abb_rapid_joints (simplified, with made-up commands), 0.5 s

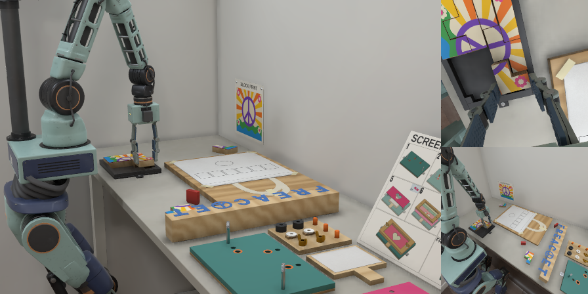R joints -10 19 17 137 -13 25 -53, 321 134 57, 0 0 -100, 100 0 0, 54. Torso joints 353. Base. Camera -283 -1800 586, 40 88 -24, 91 -42 -1
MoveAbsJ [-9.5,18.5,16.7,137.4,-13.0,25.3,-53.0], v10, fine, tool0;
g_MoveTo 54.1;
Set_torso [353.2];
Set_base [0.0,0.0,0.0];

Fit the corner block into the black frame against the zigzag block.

MoveAbsJ [-10.2,20.7,15.5,137.5,-14.5,23.2,-52.1], v30, fine, tool0;
g_MoveTo 44.5;
